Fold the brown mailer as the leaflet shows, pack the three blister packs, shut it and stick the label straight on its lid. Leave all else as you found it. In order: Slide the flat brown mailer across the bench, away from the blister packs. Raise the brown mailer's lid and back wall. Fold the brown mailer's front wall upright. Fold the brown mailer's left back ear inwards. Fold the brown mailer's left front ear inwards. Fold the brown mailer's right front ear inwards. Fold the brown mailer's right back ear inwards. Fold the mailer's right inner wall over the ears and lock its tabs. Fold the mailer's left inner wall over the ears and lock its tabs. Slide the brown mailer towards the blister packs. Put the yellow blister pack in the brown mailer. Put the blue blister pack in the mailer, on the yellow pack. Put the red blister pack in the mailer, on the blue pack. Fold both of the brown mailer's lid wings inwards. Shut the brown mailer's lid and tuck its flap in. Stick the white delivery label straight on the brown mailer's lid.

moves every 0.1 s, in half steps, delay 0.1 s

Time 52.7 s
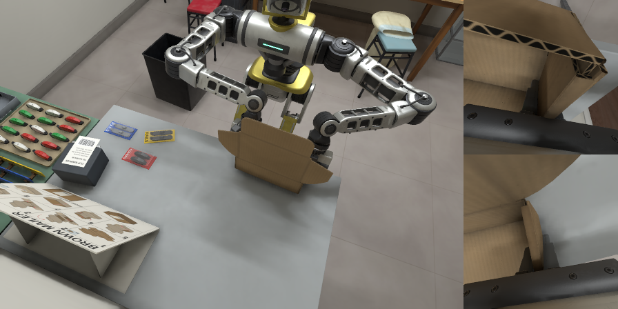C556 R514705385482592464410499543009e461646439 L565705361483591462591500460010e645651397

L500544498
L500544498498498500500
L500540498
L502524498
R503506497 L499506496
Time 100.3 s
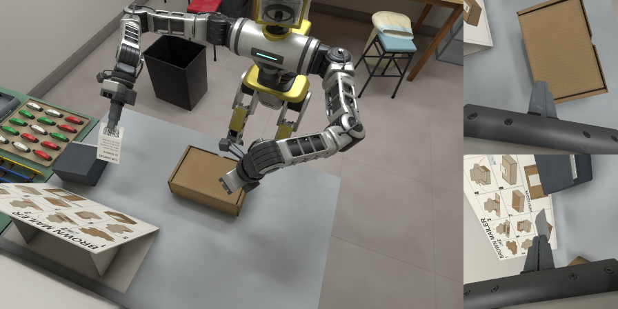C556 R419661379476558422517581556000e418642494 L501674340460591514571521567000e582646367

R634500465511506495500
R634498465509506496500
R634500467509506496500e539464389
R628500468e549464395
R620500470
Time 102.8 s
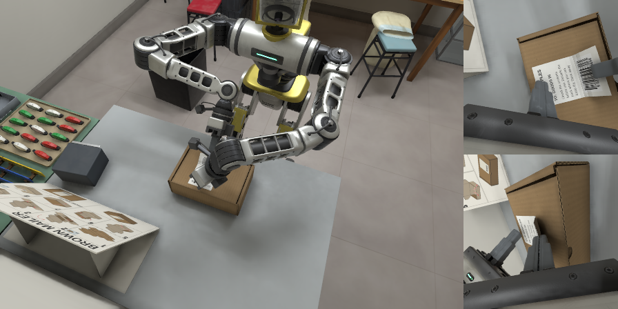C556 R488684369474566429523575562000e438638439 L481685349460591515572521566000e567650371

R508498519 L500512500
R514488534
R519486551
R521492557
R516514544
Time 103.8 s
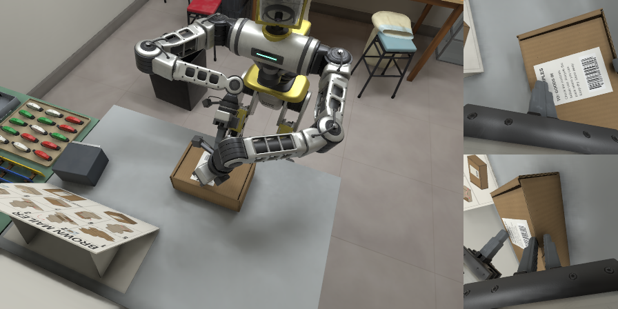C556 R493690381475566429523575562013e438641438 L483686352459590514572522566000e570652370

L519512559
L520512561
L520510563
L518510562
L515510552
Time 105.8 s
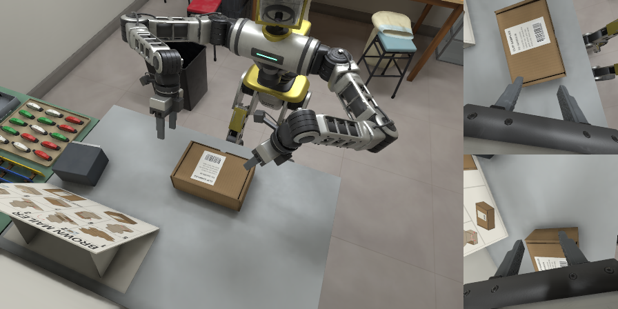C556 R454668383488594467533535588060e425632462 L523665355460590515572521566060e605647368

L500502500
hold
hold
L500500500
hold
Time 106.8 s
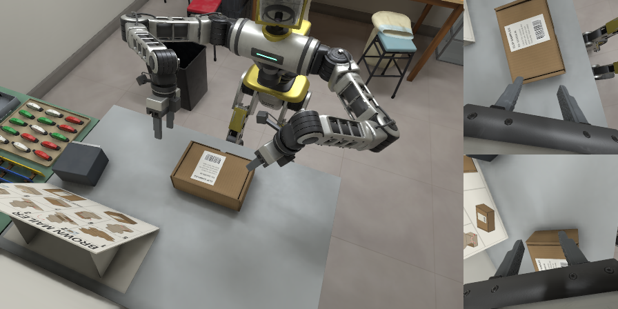C556 R453668383488594467532535588060e425632462 L523665354460590516572520566060e606647368

done
